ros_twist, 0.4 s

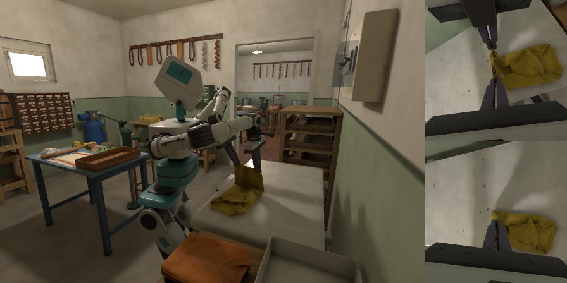R 498 -86 1002, 13 19 -97, -41 -88 -23, 5. L 389 -33 1007, 46 2 -89, -41 -88 -23, 4. Base. Camera 519 -1080 1388, -24 94 -24, 97 24 -1

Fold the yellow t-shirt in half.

right_twist: {linear: {x: 0.012, y: 0.086, z: -0.001}, angular: {x: 0.00, y: -0.01, z: 0.17}}
right_gripper: {position: 0.006}
left_twist: {linear: {x: 0.003, y: 0.067, z: 0.000}, angular: {x: 0.00, y: 0.00, z: 0.17}}
left_gripper: {position: 0.006}
cmd_vel: {linear: {x: 0.000, y: 0.000}, angular: {z: -0.179}}
